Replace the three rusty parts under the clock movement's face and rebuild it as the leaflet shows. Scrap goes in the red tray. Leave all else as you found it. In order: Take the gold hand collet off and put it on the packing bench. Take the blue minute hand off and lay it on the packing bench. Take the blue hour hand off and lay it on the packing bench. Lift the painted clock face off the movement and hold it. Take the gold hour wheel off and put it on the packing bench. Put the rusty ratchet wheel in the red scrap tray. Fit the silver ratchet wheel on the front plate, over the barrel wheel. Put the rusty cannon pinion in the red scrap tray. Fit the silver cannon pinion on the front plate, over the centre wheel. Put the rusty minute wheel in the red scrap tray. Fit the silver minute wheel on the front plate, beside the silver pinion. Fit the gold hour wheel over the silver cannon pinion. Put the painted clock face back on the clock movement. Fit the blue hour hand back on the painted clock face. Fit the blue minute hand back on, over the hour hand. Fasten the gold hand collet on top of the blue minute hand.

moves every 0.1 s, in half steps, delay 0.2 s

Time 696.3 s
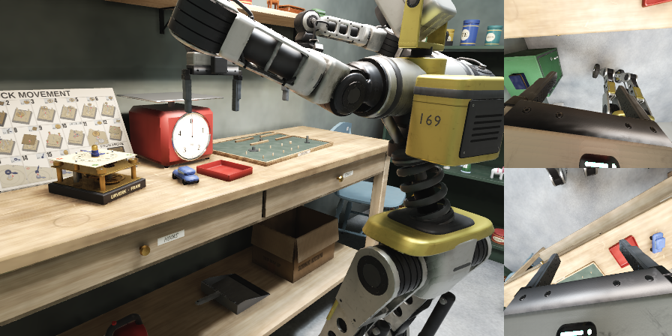C516 R538527536500600500413500450110e607483553 L477529472500600500587500550110e481486401

hold
E492500
E470499
E438498
E405497
E377497
E359496
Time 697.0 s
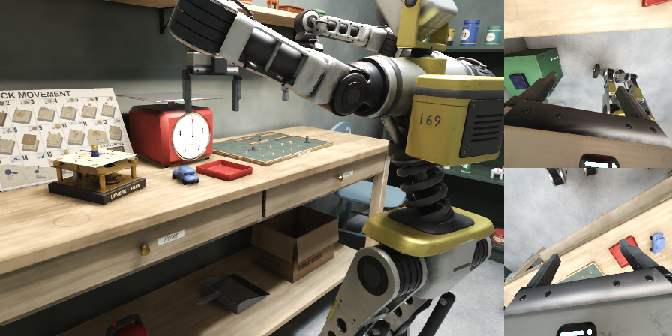C516 R538527536500600500413500450110e607483553 L477529472500600500587500550110e481486401

E351496
E356496
E372496
E399497
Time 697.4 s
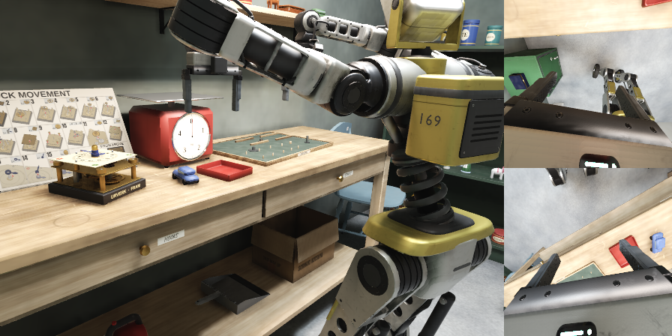C516 R538527536500600500413500450110e607483553 L477529472500600500587500550110e481486401

E433498
hold
hold
hold
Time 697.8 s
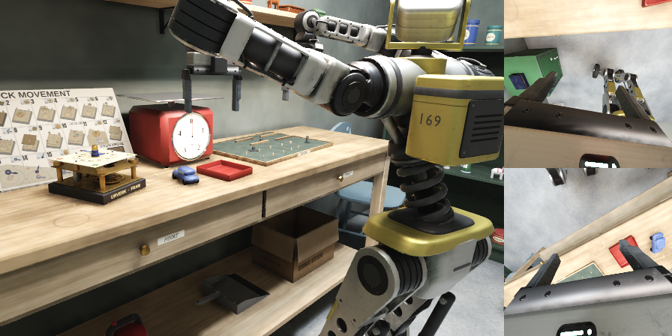C516 R538527536500600500413500450110e607483553 L477529472500600500587500550110e481486401

hold
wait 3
B501500502
B502500508
B504500515
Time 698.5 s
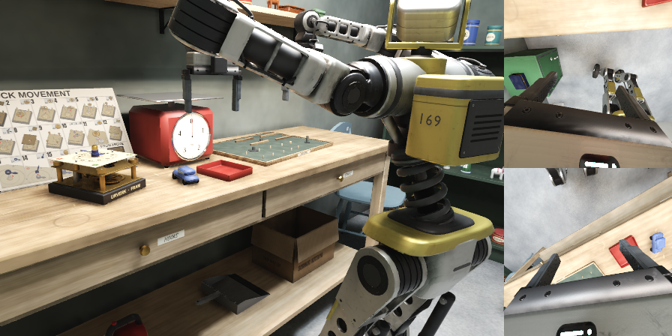C516 R538527536500600500413500450110e607483553 L477529472500600500587500550110e481486401

B506500523
B508500531
L499500498 B509500539
R497500499 B511501545
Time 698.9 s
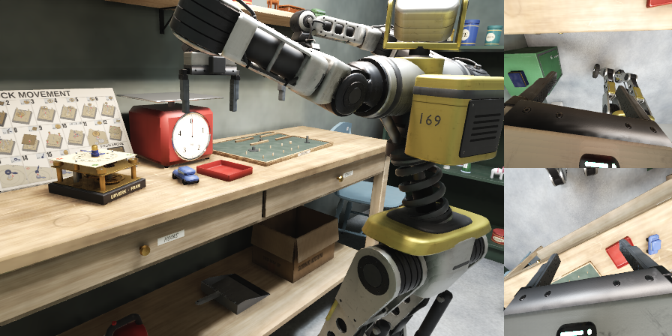C516 R533527534500600500416500446110e599483556 L475529467500600500584500554110e483486395

B513501551
B515501557
B516501563
B517501568
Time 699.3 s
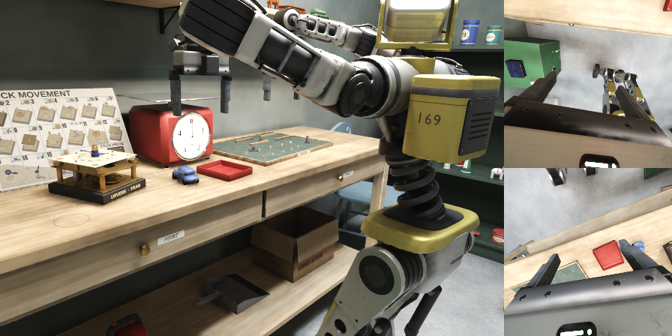C516 R516527527500600500426500433110e580483560 L471529452500600500574500567110e490486383

L500500498 B518501572
B519501576
B520501579
R500500498 B521502581
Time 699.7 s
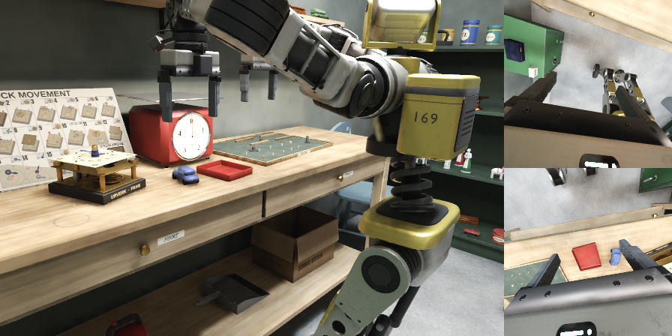C516 R500527517500600500440500420110e553483560 L470529434500600500560500580110e503486368

B521502583
B521502584
B521501584
B521501583
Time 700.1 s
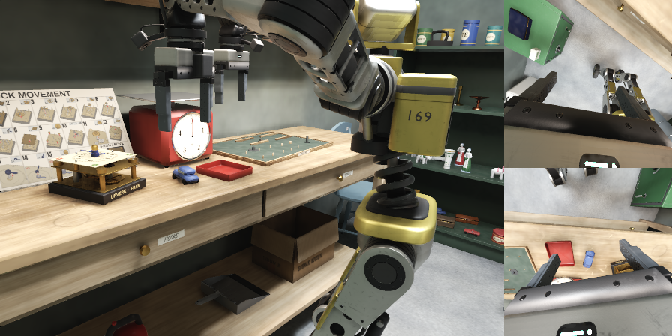C516 R482527498500600500461500408110e522483553 L473529411500600500539500592110e521486355

B521501582
B521502580
B520502577
B518501573
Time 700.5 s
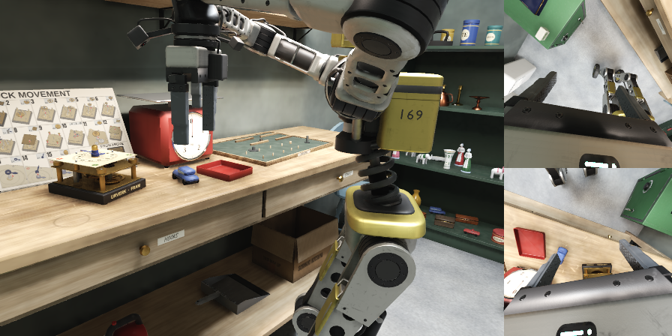C516 R469527476500600500485500401110e494483539 L481529389500600500515500599110e542486347

B517501569
B516501564
B515501559
B514501554
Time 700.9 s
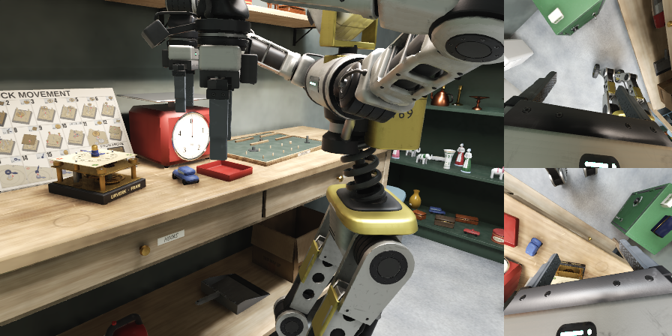C516 R462527455500600500507500400110e474483522 L493529373500600500493500600110e561486345

R500500503 B512500547
B510500540
L499500501 B508500533
B507500526
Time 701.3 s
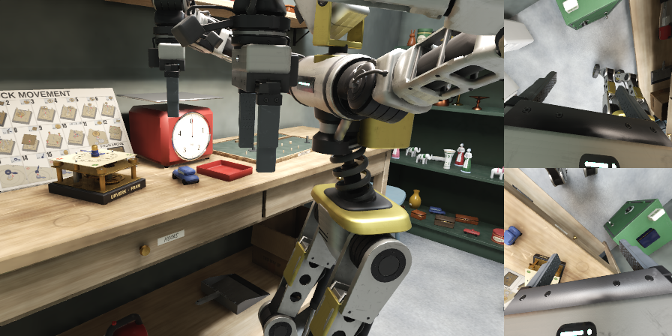C516 R460527439500600500522500403110e462483509 L504529362500600500478500597110e574486345

B505500518
B503500510
hold
hold
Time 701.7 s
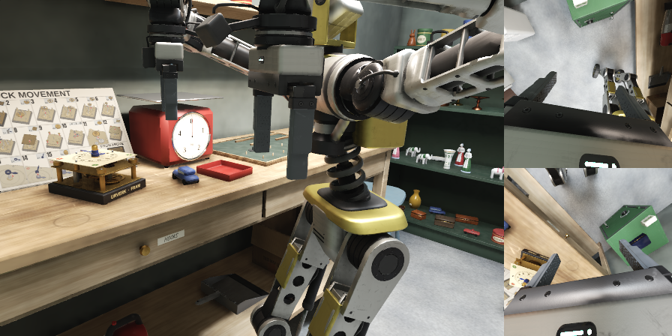C516 R460527432500600500529500404110e458483503 L509529358500600500471500596110e579486346

R477504522500506500460 L482508513512492503460
R454510545500512500460 L463518528524482509460
R435516564500516500460 L449524539535474514460
R429516571500518500460 L443524543539472518460
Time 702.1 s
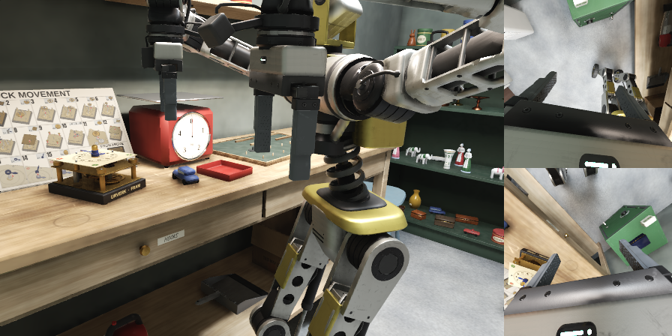C516 R455528436500600500525500403070e456484507 L505531361497600509465491593075e577487345

R425516574500520500466 L440526543540470523460
R424516575500520500500 L437526543541470524475
R425516574500518500500 L436524541539470526500
R425516577500518500500 L434524539536470528500
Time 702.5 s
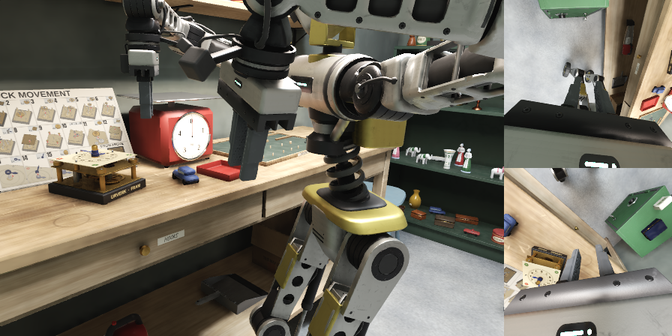C516 R441531450500600500513500401029e454488522 L494536369480593531451463579013e576497342

R425516577502520499500e503510548 L433522541534470532500
R424516575503520500500 L433522541532470533500
R425514574501520502500 L436520535531470534500
R427516575500520500500 L435518534529470536500
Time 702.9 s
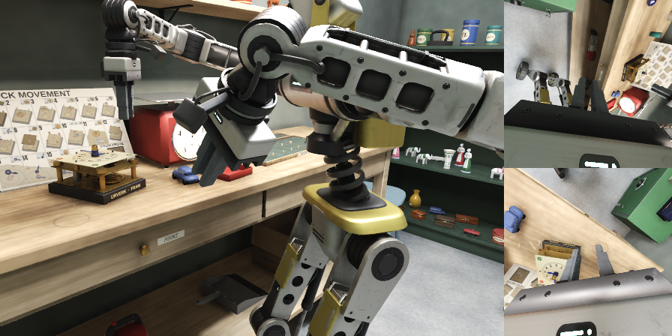C516 R423535468500600500497500400029e454491532 L478542379450572548448430550012e573526342

R424516575500520500500 L434520532528470537500
R424518575501520502500 L436520531524470539500
R424518575501520502500 L439518529523468540500e500594553
R427518573500518500500 L440518530520468540500e493596563
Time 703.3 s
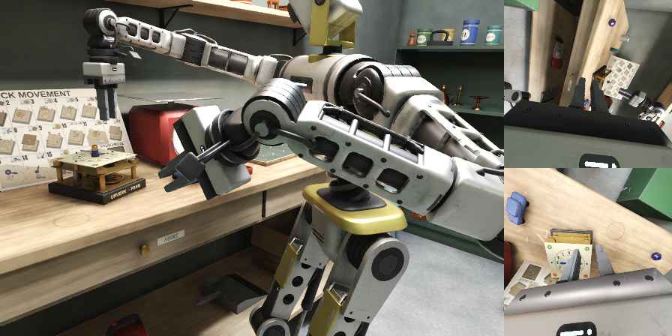C516 R409538482501600500484500401029e454495537 L466545385426548547459412525012e574545349

R435528564501516502500 L440518530516470541500e485602579
R445540554501514502500 L445518527513472540500e481604597
R464548535501510502500 L454516522511476534500
R482548516 L466512518506482525500
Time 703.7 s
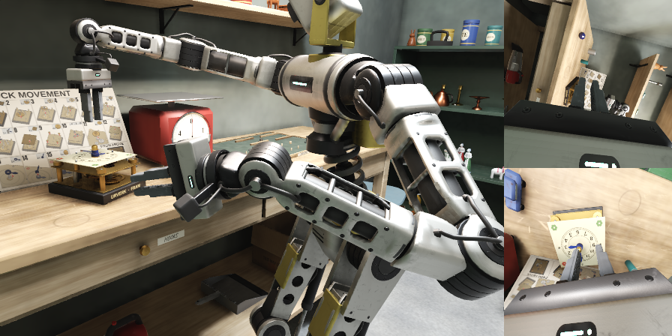C516 R393544499501600500470500405029e453498536 L451549392406513530488401504012e570567365

R494532505 L483506510502490513500
hold
R502500499498500501500 L500502500
hold
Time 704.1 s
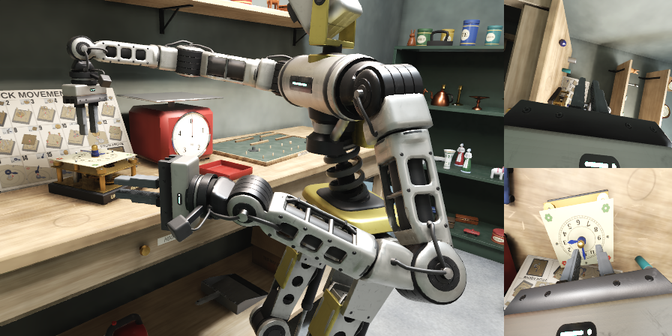C516 R390551501500600500468501405029e453501536 L447551394403500522500400500012e568575377

hold
R499500498
L502500499
R500500497
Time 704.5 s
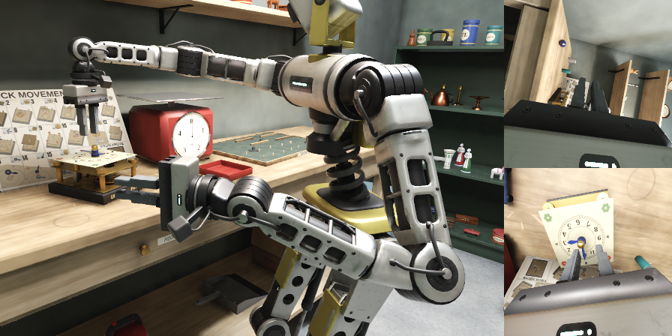C516 R390551501500600500468500405029e453501536 L447551394403501522499400500012e568575377

R500502500
R503514510 L498500501
R503530520
R504538522
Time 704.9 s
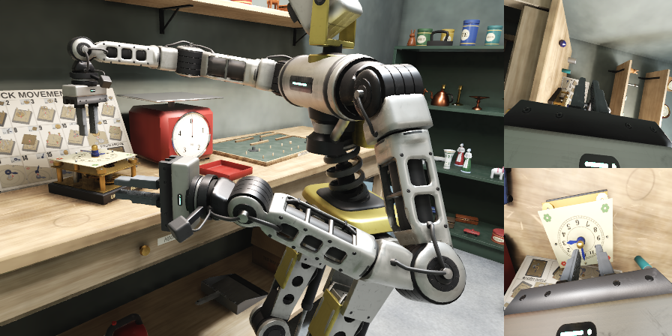C516 R390551501500600500468500405029e453502537 L447551394403501522499400500012e568575376

R503538518
R503534508 L502500499501500502500
R500528500
R499516498
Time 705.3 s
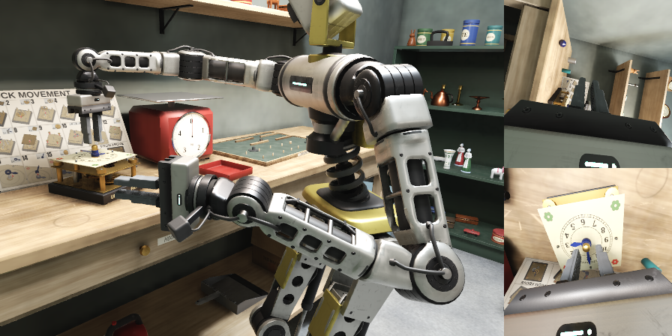C516 R391560505500600500468500405029e454505541 L447551394403500522500400500012e568575376

R500504500
hold
hold
R500500500
